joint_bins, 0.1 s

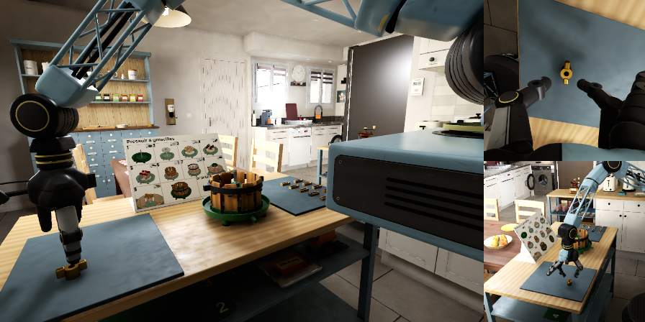R joints -26 56 23 88 -29 43 56, 620 493 84, -1 0 -100, 99 10 -1, 48, tips 0 -37 175, 30 125 157, 0 35 178, -30 125 157. Torso joints 610. Camera 8 475 360, 79 -58 -19, -59 -81 -2

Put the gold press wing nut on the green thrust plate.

127 129 128 127 128 127 128 81 128 128 128 128 128 128 128 128 128 128 128 128 128
